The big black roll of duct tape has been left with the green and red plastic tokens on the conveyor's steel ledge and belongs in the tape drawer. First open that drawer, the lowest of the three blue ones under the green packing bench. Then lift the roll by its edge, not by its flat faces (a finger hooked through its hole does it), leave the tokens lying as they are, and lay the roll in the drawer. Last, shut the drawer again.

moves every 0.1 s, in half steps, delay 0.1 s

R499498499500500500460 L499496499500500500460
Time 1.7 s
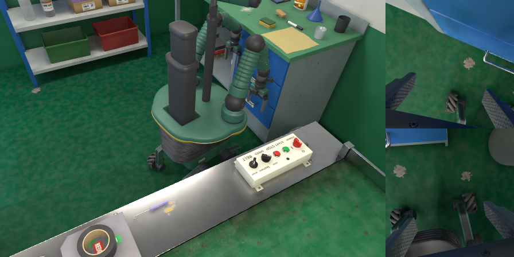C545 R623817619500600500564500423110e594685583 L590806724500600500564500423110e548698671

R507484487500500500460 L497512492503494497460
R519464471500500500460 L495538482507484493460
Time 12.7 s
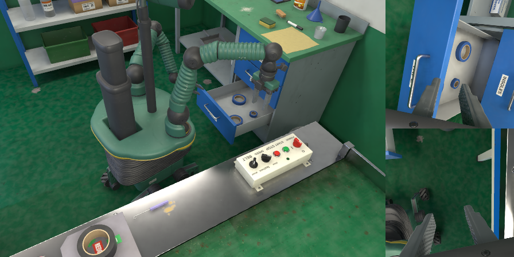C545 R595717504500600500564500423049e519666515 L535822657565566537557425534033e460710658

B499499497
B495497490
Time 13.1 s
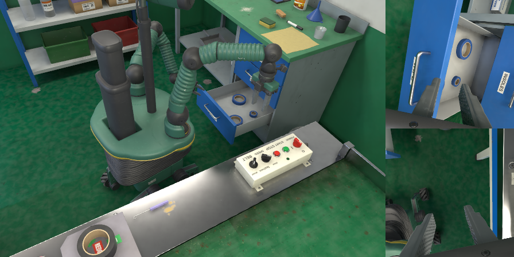C545 R592717498500600499561500421049e517666511 L537822653566567535558425532033e462710656

B480490461
B475488452
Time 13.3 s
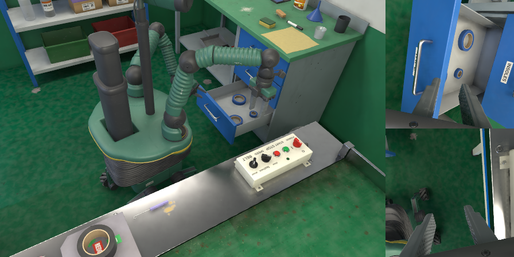C545 R587717486500600500557500418049e513666504 L542822644568566531560425529033e467710651

B471487444
B467486438
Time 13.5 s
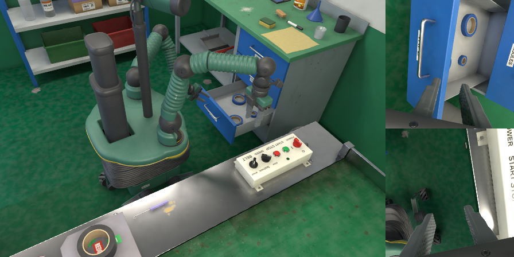C545 R579717469500600500549500413049e507666493 L547822630570566526562425523033e473710644

B464484432
B462483427
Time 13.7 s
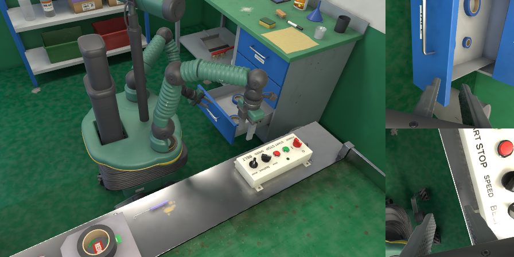C545 R567717449500600500540500408049e498666481 L552822613572566518564425517033e480710634

B460483423
B458483421
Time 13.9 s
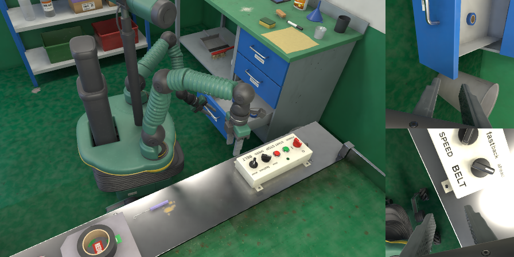C545 R552717428500600500529500404049e486666468 L555822593574567510566425509033e486710623

B458482420
B459482421
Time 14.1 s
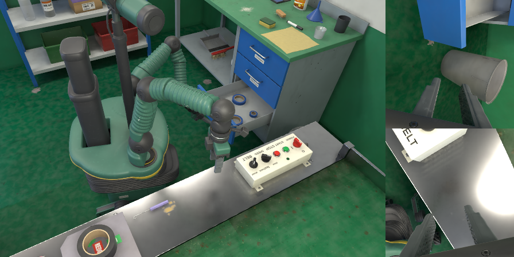C545 R532717409500600500517500402049e472666456 L556822572575566501566425501033e491710610

B460483423
B461484426
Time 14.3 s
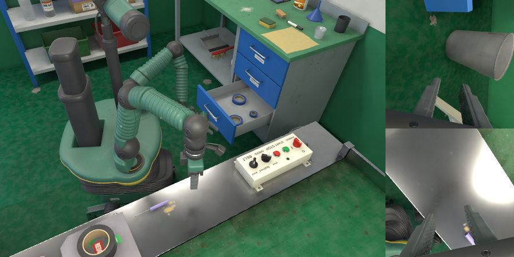C545 R517717396500600500508500400049e465666451 L556822556574566494566425495033e493710603

B463484430
B466485435
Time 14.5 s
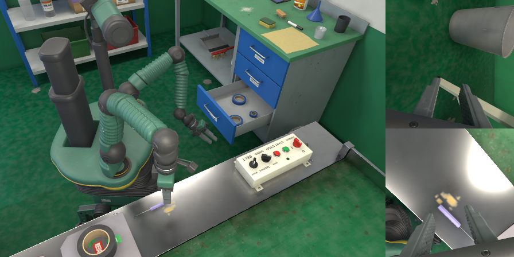C545 R491717380500600500495500400049e444666440 L551822533573566484565425486033e497710585

B470486442
B474488450
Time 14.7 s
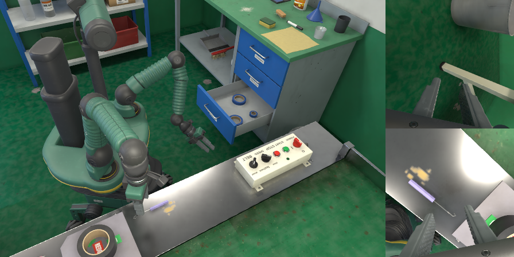C545 R473717371500600500485500401049e431666435 L547822518571566477563425480033e497710575

B478490458
B483492467
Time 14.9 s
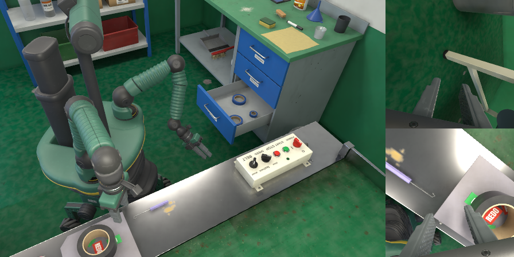C545 R459717365500600500479500402049e421666432 L543822507570566473562425476033e497710567

B488494477
B493497487
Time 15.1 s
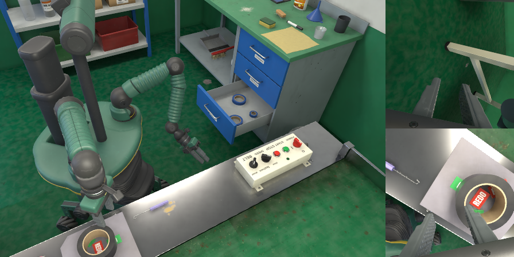C545 R451717363500600500475500403049e416666431 L540822502568566470561425473033e496710563

hold
hold
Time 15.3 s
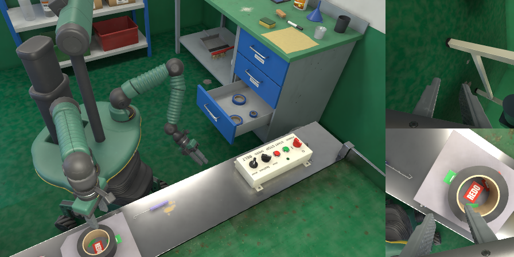C545 R449717362500600500474500403049e415666431 L539822500568566469561425473033e496710562

R500496503
hold
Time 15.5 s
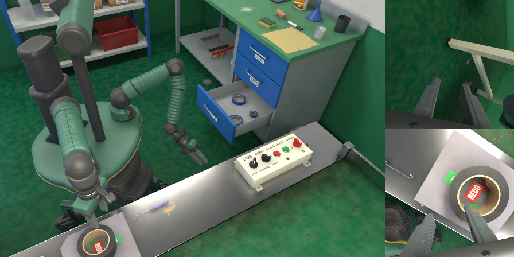C545 R450717363500600500474500403049e415666431 L540822501568566469561425473033e496710562

hold
R502522489
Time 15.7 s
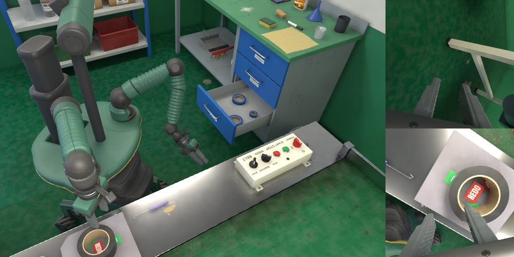C545 R449717363500600500474500403049e415666431 L539822501568566469561425473033e496710562

R505548477
R505562480
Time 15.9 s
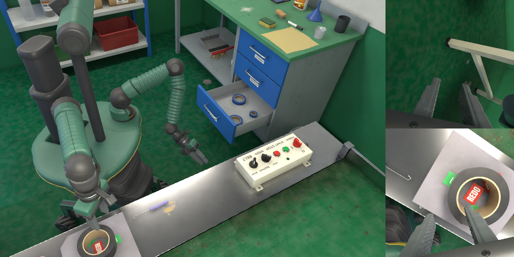C545 R450722360500600500474500403049e417666429 L539822501568566469561425473033e496710562

R501558490
R499548499
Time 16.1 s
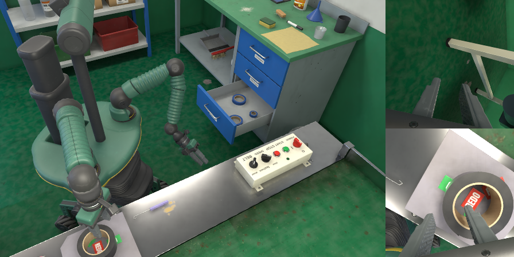C545 R451729359500600500474500403049e417666429 L540822500568566469561425473033e496710562

R497536500
R499518501
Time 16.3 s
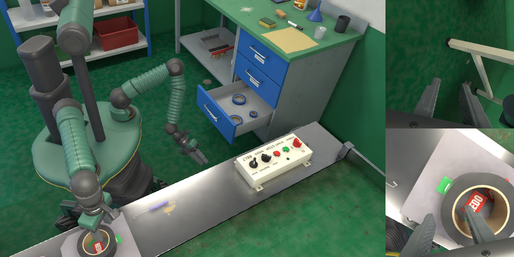C545 R451733359500600500474500403049e417666429 L539822501568566469561425473033e496710562

R499504501
hold
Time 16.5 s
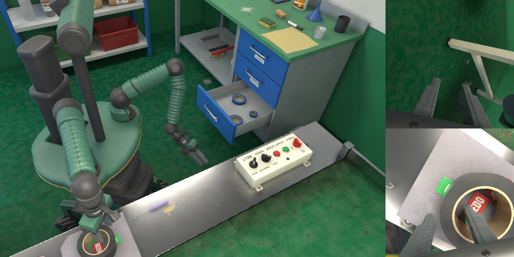C545 R451734359500600500474500403049e417666429 L539822501568566469561425473033e496710562

R499496501500500500460
R499496501500500500460
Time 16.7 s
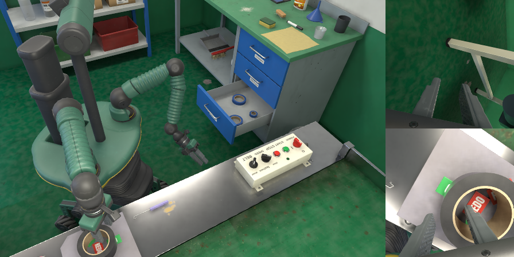C545 R451734359500600500474500403047e417666429 L539822501568566469561425473033e496710562

R499498501500500500460
R497498500500500500468
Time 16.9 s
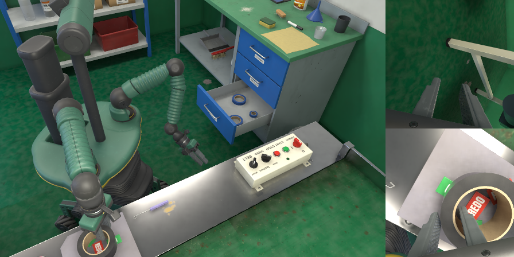C545 R451734359500600500474500403025e417666429 L539822501568566469561425473033e496710562

hold
hold
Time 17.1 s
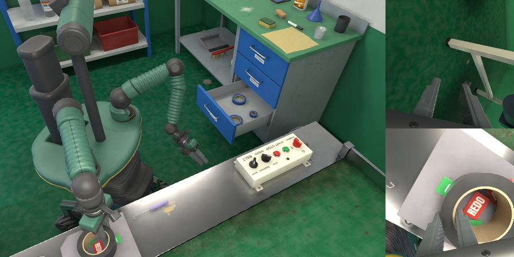C545 R451734359500600500475500403019e417666429 L539822501568566469561425473033e496710562

hold
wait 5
R497476500
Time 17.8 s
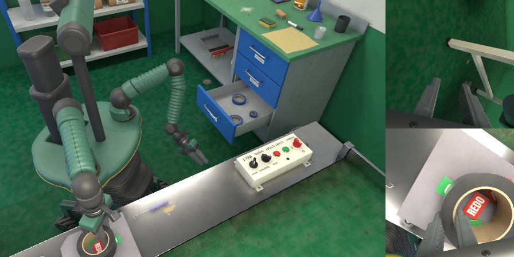C545 R451734359500600500475500403018e417666429 L540822501568566469561425473033e496710562

R499454501
R502428504499500499500
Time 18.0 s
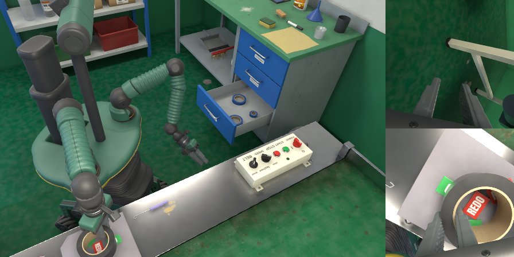C545 R450731359500600500474500403018e417666429 L540822501568566469561425473033e496710562

R509412514
R530420536
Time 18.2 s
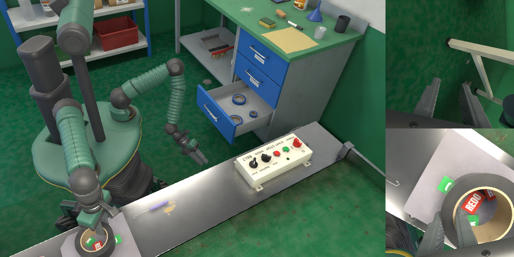C545 R451723359500600500474500403018e417666429 L539822500568566469561425473033e496710562

R553442557
R568466571
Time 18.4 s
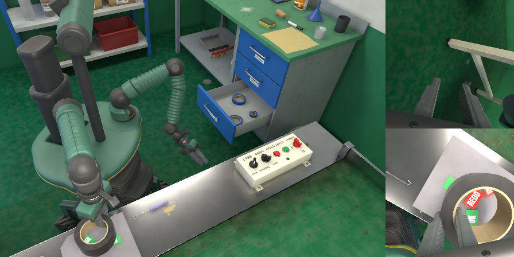C545 R455716364500600500474500403018e417666430 L539822501568566469561425473033e496710562

R572480575
R564488570
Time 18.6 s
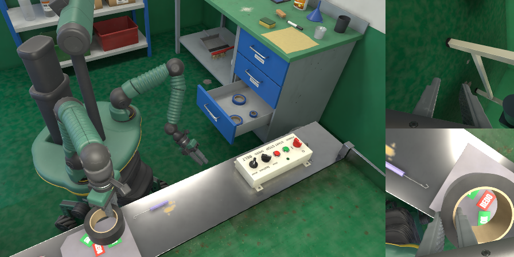C545 R461714369500600500474500403018e417666431 L539822501568566469561425473033e496710562

R550492555
R528494531
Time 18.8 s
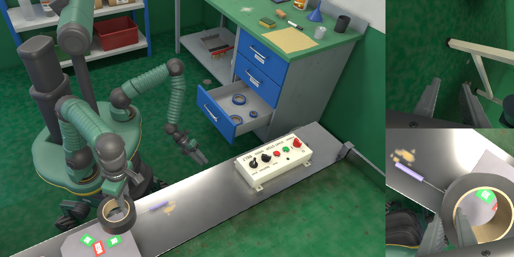C545 R469712378500600500474500403018e418666433 L540822501568566469561425473033e496710562

R509496511
hold
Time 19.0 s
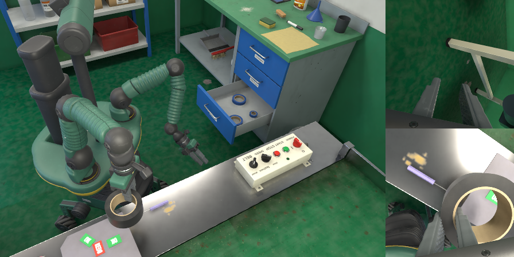C545 R472712381500600500474500403018e418666434 L540822501568566469561425473033e496710562

hold
hold
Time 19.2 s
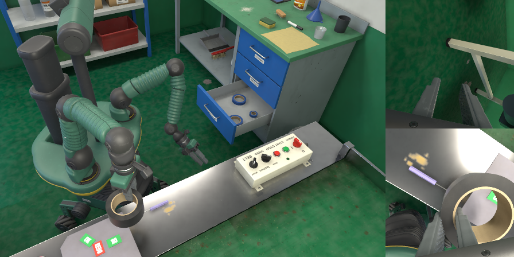C545 R472712381500600500474500403018e418666434 L539822501568566469561425473033e496710562

B501503502
B504509506
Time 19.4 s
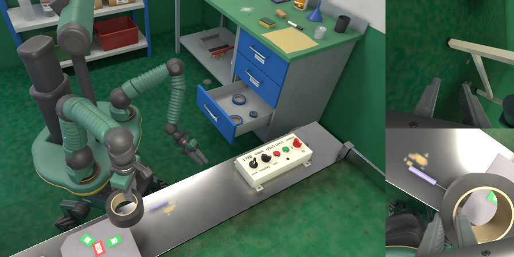C545 R472712381500600500474500403018e418666434 L540822501568566469561425473033e496710562

B507516511
B510522516
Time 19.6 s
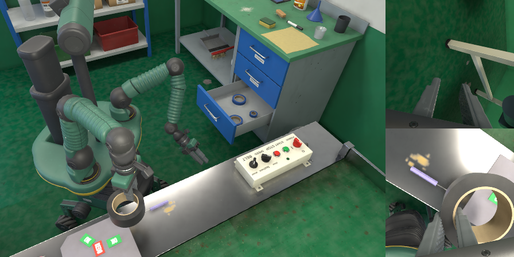C545 R474713383501600501476501403018e422666437 L541822504569566470561425473033e497710567

B513528521
B516533525
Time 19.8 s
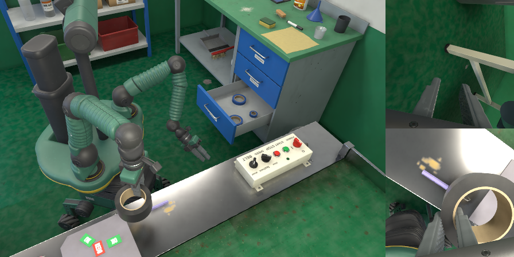C545 R481713390500600500478501402018e428666443 L544822512569566472562425475033e499710575

B518538529
B520543533
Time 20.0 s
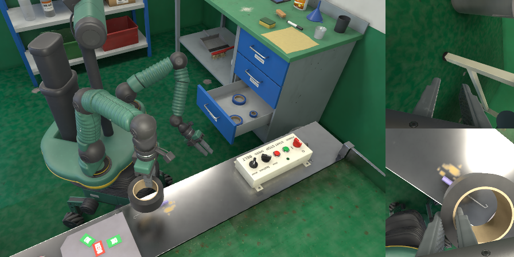C545 R491713400500600500482500402018e436666451 L549822525570566475563425478033e502710586

B521548536
B523553539
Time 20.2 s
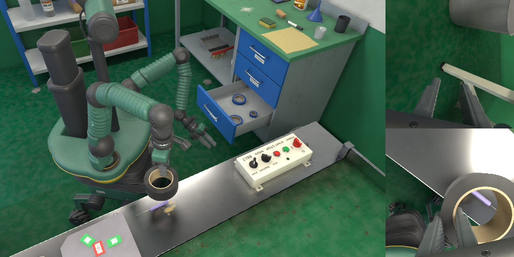C545 R503713413500600500488500401018e445666461 L554822541572566479564425481033e504710600

B525557542
B526559544
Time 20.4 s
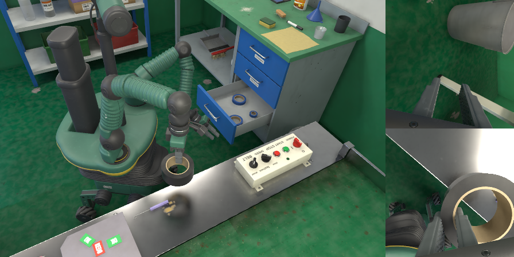C545 R516713429500600500494500400018e456666475 L559822560573566483565425485033e505710617

B527562546
B527564548
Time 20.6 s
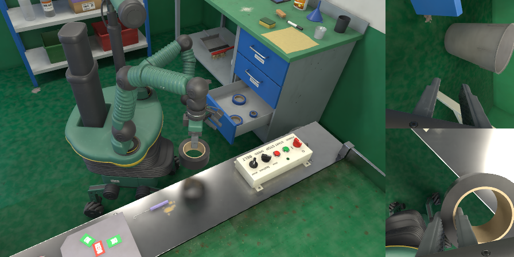C545 R529713449500600500501500400018e466666490 L563822582574566488566425490033e505710636

B528565548
B528566549
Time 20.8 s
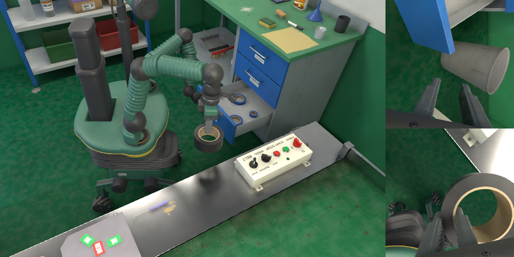C545 R542713470500600500508500400018e476666507 L566822606574566493566425495033e504710655

B529566549
B528565549
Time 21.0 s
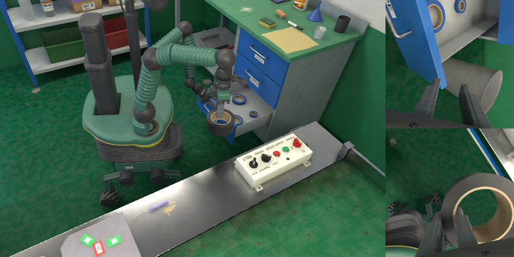C545 R553713493500600500516500401018e485666525 L567822631575566499566425500033e502710675

B528564548
B527562546
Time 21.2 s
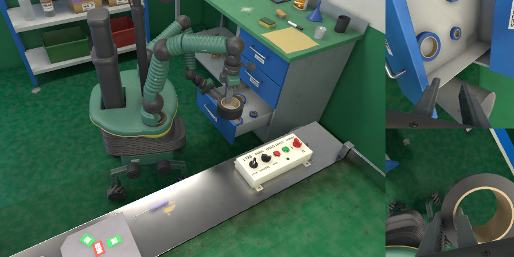C545 R563713517500600500523500403018e492666543 L566822655575567505566425505033e498710694

B526560544
B525557543
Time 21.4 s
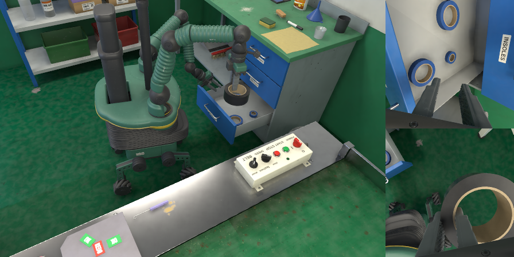C545 R570712540500600500530500404018e498666561 L564822677574566510566425509033e493710711

B523553540
B521549537
